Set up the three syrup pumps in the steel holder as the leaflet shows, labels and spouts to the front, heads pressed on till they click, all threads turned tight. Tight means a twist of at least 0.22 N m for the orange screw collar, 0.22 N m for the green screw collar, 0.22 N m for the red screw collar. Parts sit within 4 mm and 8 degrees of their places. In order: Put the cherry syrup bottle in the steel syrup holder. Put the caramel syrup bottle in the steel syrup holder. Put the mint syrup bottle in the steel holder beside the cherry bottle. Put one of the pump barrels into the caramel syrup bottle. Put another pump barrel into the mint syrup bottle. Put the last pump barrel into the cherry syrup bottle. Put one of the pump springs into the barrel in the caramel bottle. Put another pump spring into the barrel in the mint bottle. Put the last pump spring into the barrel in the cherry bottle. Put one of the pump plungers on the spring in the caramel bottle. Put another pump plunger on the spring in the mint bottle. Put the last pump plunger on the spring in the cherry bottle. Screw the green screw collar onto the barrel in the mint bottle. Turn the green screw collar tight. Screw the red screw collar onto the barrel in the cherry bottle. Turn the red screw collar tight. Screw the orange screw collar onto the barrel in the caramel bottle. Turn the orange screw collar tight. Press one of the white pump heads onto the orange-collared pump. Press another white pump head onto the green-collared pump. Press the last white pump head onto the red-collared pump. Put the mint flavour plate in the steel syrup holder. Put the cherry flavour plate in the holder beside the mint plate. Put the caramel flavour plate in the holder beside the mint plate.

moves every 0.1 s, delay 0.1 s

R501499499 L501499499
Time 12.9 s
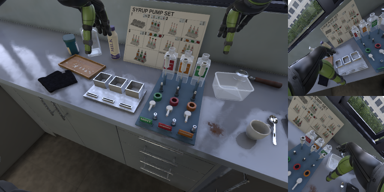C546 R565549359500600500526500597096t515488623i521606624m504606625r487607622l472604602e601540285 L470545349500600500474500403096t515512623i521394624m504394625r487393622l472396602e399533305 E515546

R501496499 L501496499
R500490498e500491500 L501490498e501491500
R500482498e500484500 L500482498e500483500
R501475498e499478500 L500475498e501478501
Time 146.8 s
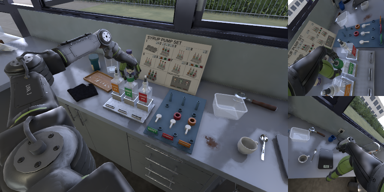C541 R625551303500600500574500567096t515488623i521606624m504606625r487607622l472604602e615542221 L484601402499600500406499466037t514478624i524426625m506426625r490457556l478458551e418554333 E548541

L500498497501458499500i500501500m500501500r500501501l500501501
Re500500502 L500498497501458500500m500501500r500503503l500500503e491504492
L500498498500458500500i500501501r500502506l500501504
L501498500500456499500m500499500l501502506
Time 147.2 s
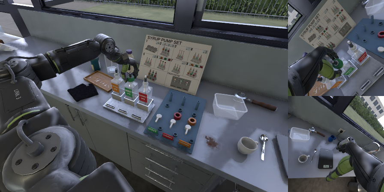C541 R625551303500600500574500567096t515488623i521606624m504606625r487607622l472604602e615542221 L484600402499600500443500418038t515480624i524427625m506427625r490460559l478459554e414555330 E548541

L500500499500455500500r500500503
L500498498501452500500r500500502l500500502
L500498498501449500500r500500502l500500502
L500498498500447500500r500500502
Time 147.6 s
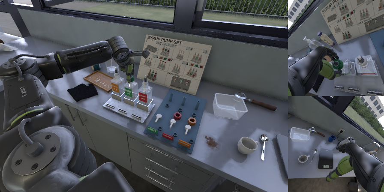C541 R625551303500600500574500567096t515488623i521606624m504606625r487607622l472604602e615542221 L484600401500600500510500400039t515480624i524427626m506426625r490460563l478460558e420554335 E548541

Re500500500 L501498498499445501500r500500502e542493527
L501499498499445501500r500500502l501501501
L501498498500446501500
L500500497500449501500
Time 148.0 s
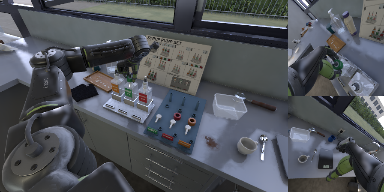C541 R625552303500600500574500567096t515488623i521606624m504606625r487607622l472604602e615542221 L484601401500600501578500438039t515480624i524427626m506426625r490460566l479461560e437553345 E548541

Re499500502 L500499497499453501500e542494514
L500499497499459500500t500492500i500506499m500508500e537486510
L501497498500473500500t500490500m500510500e525485505
L500497498500489500500t500494500i500505500m500504500
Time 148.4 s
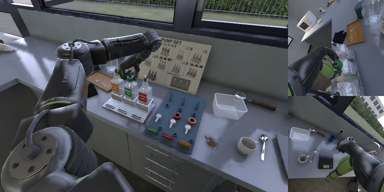C541 R625551303500600500574500567096t515488623i521606624m504606625r487607622l472604602e615542221 L484600401500600500600500491032t514477624i524430625m506431625r490460566l479461560e451548349 E548541

L499498498500504500500t501493499i499503500m500502499l500500499
L499499498500519500500t503478494i498510498m499509496r500500498l500500498
L499499499500537500500t504466487i498516494m499516493r500500497l501500497e474499493
L499499499500549500500t504466486i498518494m499517493
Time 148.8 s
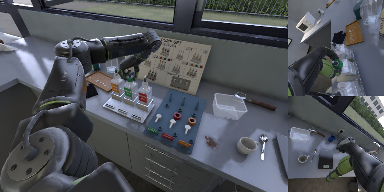C541 R625551303500600500574500567096t515488623i521606624m504606625r487607622l472604602e615542221 L483600401500600500594500465029t516475624i524431625m506431625r490460564l479461558e444547347 E548541

L499499498500554500500t503465486i498520494m500518493r500500497l501500497
L499499498500556500500r500500497
L499499499500556500500t502466486l500500497
L500499499500555500500t502467487i497519494m500517494r500500497
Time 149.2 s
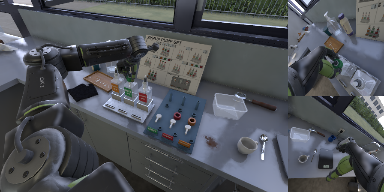C541 R625551303500600500574500567096t515488623i521606624m504606625r487607622l472604602e615542221 L484600401499600500539500408028t516474624i524431625m506432625r491460561l479461555e426552339 E548541

L500500499500555500500t501468488i497518495m500516494l500500498
L500500500500553500500t501470489i497517495m500515494r500499497l500499498
L499499500500549499500t501471490i498516496m499514495
L499499500500545499500t501472491i498515496
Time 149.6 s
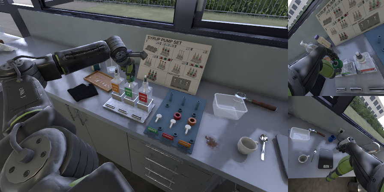C541 R625551303500600500574500567096t515488623i521606624m504606625r487607622l472604602e615542221 L484600401499600500463499407028t516475624i524431625m506432625r491460558l479460552e415556331 E548541

L499500500500542499500t500473491m500513495r499499499l500499499
L500500500500542499500t500474491
L500499500499543499500t500475492i498514496m500512496r499499499l500499499
L500499500499544500500t500474491r500498499l500499499
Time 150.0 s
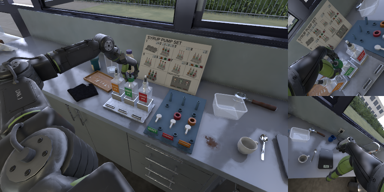C541 R625551303500600500574500567096t515488623i521606624m504606625r487607622l472604602e615542221 L484601402499600500415499447029t515475624i524431625m506432625r490459557l478459551e416555332 E548541

L501499499500544499500t500478493i498512497m500511496r500499499
L501499499500529499500t500491498i499505499m500504499r500500501
Lt500501500i500499500m500499500r500501501l500501501
L499499498500498500500t500503500i500497500m500497500
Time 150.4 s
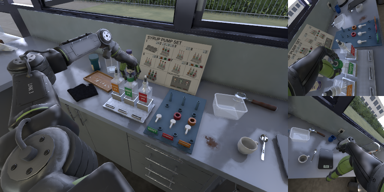C541 R625551303500600500574500567096t515488623i521606624m504606625r487607622l472604602e615542221 L484601402500600500401500486031t515477624i524431626m506431625r490458557l478459551e422553336 E548541

L499499498500490500500t500504500i500495500m500495500
L499499498500477500500t500504500i500495500m500495500r500501502l500500502
L500499498500464500500i500497500m500497500r500501506l501501503
Re500500502 L500498498500458500500t500501500i499500500e484508487
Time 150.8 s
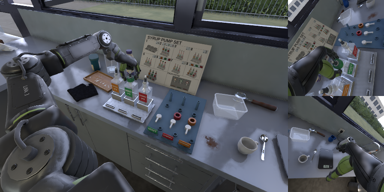C541 R625551303500600500574500567096t515488623i521606624m504606625r487607622l472604602e615542221 L484601402499600500410499456040t515481624i524425626m506426625r490460559l478460553e417555332 E548541

L500498498500457500500l501501505
L500498498500456500500t500499500i500501500m500501500r500500502
L500499498500456500500r500500502l500500504
L500498499501455500500r500500502
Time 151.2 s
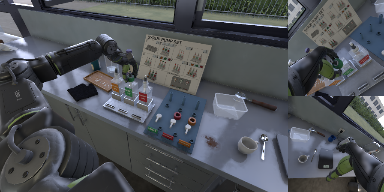C541 R625551303500600500574500567096t515488623i521606624m504606625r487607622l472604602e615542221 L484600401499600500454499411039t515480624i524426626m506426625r490460564l479461558e414556330 E548541

L500498498501452500500r500500502
L500498498500449500500
Re499500501 L500498498500446500500e533486525
L501498499500446501500
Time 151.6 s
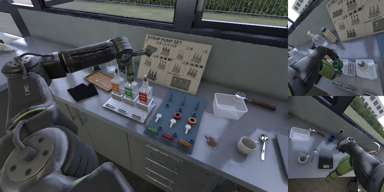C541 R625551303500600500574500567096t515488623i521606624m504606625r487607622l472604602e615542221 L484601401500600500527499404039t515480624i524426626m506426625r490460566l479461559e423553337 E548541

L500497499500446501500
L500499498500445501500
L500498498500446501500e548489519
L501498497499446500500
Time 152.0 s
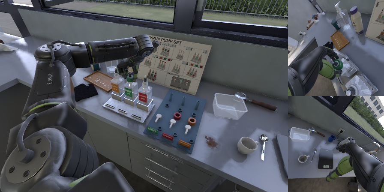C541 R625551303500600500574500567096t515488623i521606624m504606625r487607622l472604602e615542221 L483601401500600501588500452039t515480624i524426626m506426625r490460566l479461559e441548346 E548541

L501497497499456500500t500490500i500506500m500505500
L501499497499473501500
L500499498500488500500t500496500i500506500m500505500
Lt501494499i499505499m500503499
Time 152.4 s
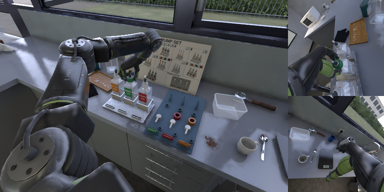C541 R625552303500600500574500567096t515488623i521606624m504606625r487607622l472604602e615542221 L484601401500600500600500495032t515476625i525429626m506429626r490460566l479461559e451547349 E548541

Lt502480494i498511497m500509496r500500498l500500498
Lt504466487i497516495m500515494r500500497l501500497
Lt505463485i497518494m499516494
Lt505464485i497520494m499517494r500500497l501499497
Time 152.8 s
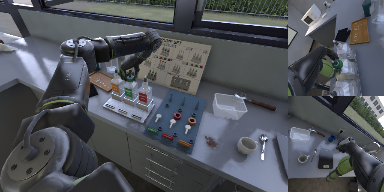C541 R625551303500600500574500567096t515488623i521606624m504606625r487607622l472604602e615542221 L484601401500600500600500495029t514474624i524430626m506431625r490460563l479461557e452547349 E548541

Lr500500497
L499498498500504500500t504473490i498517495m500513495l500500498
L499498498500511500500t504476492i498515496m501511496r500500497l500500498
L499499499500525500500t503478493i498514496l500500498
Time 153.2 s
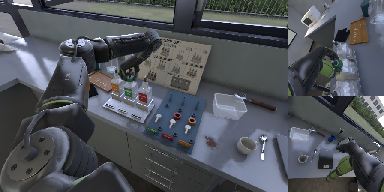C541 R625551303500600500574500567096t515488623i521606624m504606625r487607622l472604602e615542221 L484601401500600500599500488029t515474624i524430626m505431625r490460560l479460554e450547349 E548541

L499499499500541500500m501510497r500499497l500499498
L499499499500551500500t501476493l500499498e459503486
L499500499500555500500t501474491i499515496m500511496
L499500499500556500500t501469489i498517495m500513495r499499499l500499499
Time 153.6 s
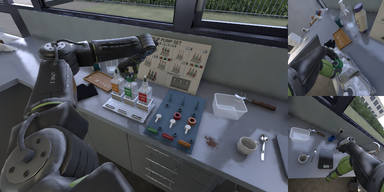C541 R625551303500600500574500567096t515488623i521606624m504606625r487607622l472604602e615542221 L484601401500600500568500427029t517475624i524430625m506431625r490459557l478459552e434549343 E548541

L499500499500556500500t501466487i498518494m499515494
L499500499500555500500t502465486i497519494r500499499
L500500499500554500500t502465486r500498499
L500500500500551499500
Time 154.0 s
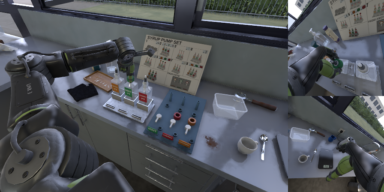C541 R625551303500600500574500567096t515488623i521606624m504606625r487607622l472604602e615542221 L484601401498600500493500400028t516474624i524431625m505432625r490458556l478458551e418555333 E548541

L499500500500547499500
L499500500500544499500t502466487
L500500500500543499500t502467488i498518495m501514495
L500500500499542499500
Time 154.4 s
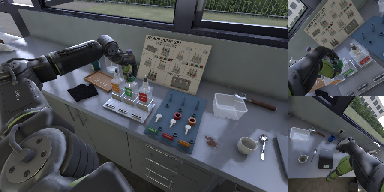C541 R625551303500600500574500567096t515488623i521606624m504606625r487607622l472604602e615542222 L484601402499600500432499427028t516474624i524431625m505432625r490457556l478458551e414556330 E548541

L500500500499543500500t501469488i498517495m501513495
L500500499499545500500t501470489
L501499499500540499500t500480494i498511497m500508497
L501499499500523499500t500495499i499503499m500502499
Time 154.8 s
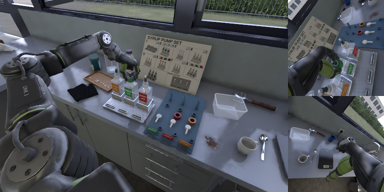C541 R625551303500600500574500567096t515488623i521606624m504606625r487607622l472604602e615542221 L484601402499600501402499480029t516475624i525431625m506431625r490457556l478458551e421554335 E548541

L500499498499506500500t500501500i500498500m500499500
L500499497499495500500t500503500i500496500m500497500
L500499498499486500500t500506500i500495500m500495500r500501501l500500501
L499499498500473500500i499496500m500494500r500502504l501502503
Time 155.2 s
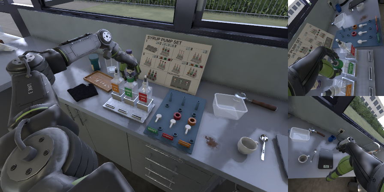C541 R625551303500600500574500567096t515488623i521606624m504606625r487607622l472604602e615542221 L484601402499600500403499477036t516478624i525426625m506428625r490457556l478458551e420554335 E548541

L500499498500462500500t499503500i499499500m500498500r500501503l500501503
Re500500502 L500498498500458499500t499500500i499501500r500501506l500502505e485508487
L500498498501458499500r500501505
L500498498501458500500t500499500r500500504l500500503
